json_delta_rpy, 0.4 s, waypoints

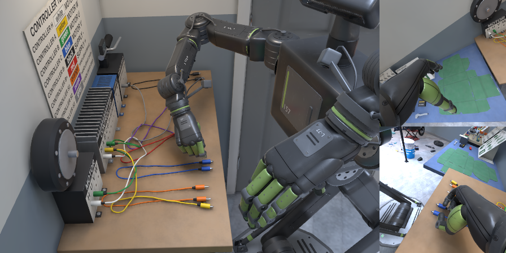R 308 -127 907, -36 8 -93, 18 98 1, 8, tips 17 30 106, 18 64 107, 7 43 74, -10 40 66, -22 39 60. L 329 334 1232, 0 0 -100, -100 0 0, 96, tips 15 12 123, 21 -106 124, 4 -106 125, -13 -107 122, -28 -104 102. Base. Camera 540 620 1634, -19 -76 -63, -96 26 -2

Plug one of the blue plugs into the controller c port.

{"right": {"position": {"x": 20.2, "y": 1.3, "z": 3.5}, "rotation": {"roll": -3.5, "pitch": -15.2, "yaw": 1.5}, "grip": 0.04, "thumb": {"thumb_x": 0.0, "thumb_y": 2.4, "thumb_z": -1.2}, "index": {"index_x": 0.2, "index_y": -5.1, "index_z": -1.1}, "middle": {"middle_x": 0.0, "middle_y": 0.0, "middle_z": -1.0}, "ring": {"ring_x": -0.1, "ring_y": 0.1, "ring_z": -1.5}, "little": {"little_x": 1.0, "little_y": 0.0, "little_z": -1.0}}, "left": {"position": {"x": -0.5, "y": 0.2, "z": 0.0}, "rotation": {"roll": 0.0, "pitch": -0.1, "yaw": 0.0}, "thumb": {"thumb_x": 0.0, "thumb_y": -0.1, "thumb_z": 0.0}}, "base": {"forward": -0.2, "left": 0.1, "turn_left": 0.0}}
